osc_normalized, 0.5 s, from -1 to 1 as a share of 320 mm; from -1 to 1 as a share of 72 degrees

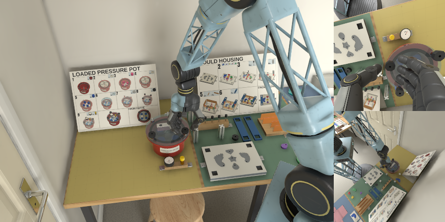R 571 -237 161, 0 0 -100, 92 40 0, 40, tips 0 -32 176, 30 30 178, 0 31 178, -30 31 178. Camera 137 536 974, 43 -64 -64, -85 -53 -4

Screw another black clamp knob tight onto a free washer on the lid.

[0.008, -0.004, -0.010, 0.007, -0.001, 0.774, 0.48, 0.000, 0.000, 0.000, 0.000, 0.000, 0.000, 0.000, 0.000, 0.000, 0.000, 0.000, 0.000]
